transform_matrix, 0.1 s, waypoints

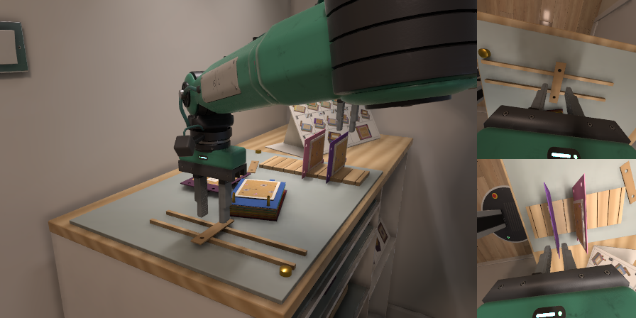R 462 -1 132, 2 0 -100, 99 10 2, 22. L 501 484 54, -1 0 -100, 99 11 -1, 36. Base. Camera 94 936 335, 59 -76 -29, -79 -61 0
right matrix: -0.101 0.995 0.021 0.462 0.995 0.101 -0.002 -0.001 -0.004 0.020 -1.000 0.132; gripper: 0.022
left matrix: -0.106 0.994 -0.006 0.501 0.994 0.106 0.000 0.484 0.001 -0.006 -1.000 0.054; gripper: 0.036
base: 0.000 0.000 0.000

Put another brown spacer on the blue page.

right matrix: -0.101 0.995 0.022 0.463 0.995 0.101 -0.001 -0.001 -0.003 0.022 -1.000 0.119
left matrix: -0.120 0.993 -0.006 0.501 0.993 0.120 0.002 0.484 0.003 -0.006 -1.000 0.045
base: 0.000 -0.001 0.000
